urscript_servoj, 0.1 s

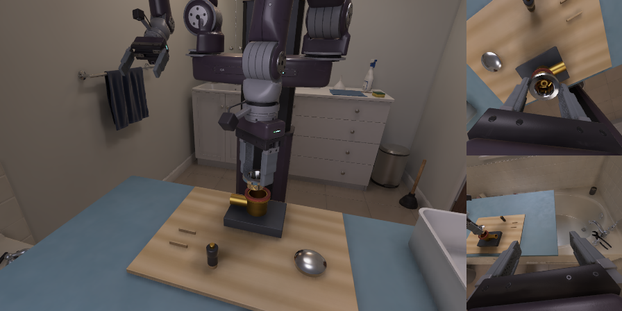R joints 84 -1 41 144 91 55 -6, 255 -309 1164, 81 10 -58, 14 -99 2, 94. L joints -16 56 -3 113 1 14 158, 427 82 987, 1 -1 -100, -61 -79 0, 57. Torso joints 887. Base. Camera 882 170 1240, -87 -27 -42, -30 95 1
servoj([1.4709, -0.0115, 0.7145, 2.5079, 1.5949, 0.9513, -0.1117]) # right
rq_move(0) # right
servoj([-0.2804, 0.9848, -0.0581, 1.9699, 0.0171, 0.2376, 2.7499]) # left
rq_move(101) # left
set_torso([0.887])
set_base([0.000, 0.000, 0.0000])

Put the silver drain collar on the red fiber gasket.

servoj([-0.2647, 0.9818, -0.0508, 1.9810, 0.0184, 0.2207, 2.7359]) # left
rq_move(119) # left
set_base([0.000, 0.000, 0.0001])
